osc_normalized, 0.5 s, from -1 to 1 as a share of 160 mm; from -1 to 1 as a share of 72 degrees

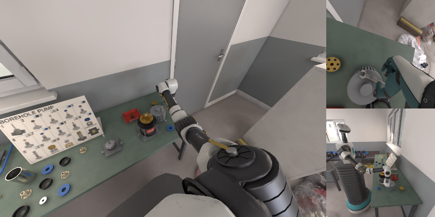R 552 -421 107, 28 51 -81, -34 -74 -58, 22, tips 16 20 107, 17 70 108, 6 44 74, -10 40 66, -22 39 59. Base. Head -35 45. Camera 62 -52 716, 57 -40 -71, -57 -82 0

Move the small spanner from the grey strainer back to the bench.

[-0.042, 0.143, 0.025, -0.361, 0.201, 0.015, 0.73, 0.002, 0.016, 0.003, 0.001, -0.020, 0.000, 0.000, -0.003, 0.002, 0.000, 0.006, 0.001, 0.003, -0.002, 0.008, 0.000, 0.000, 0.000, 0.000, 0.000]
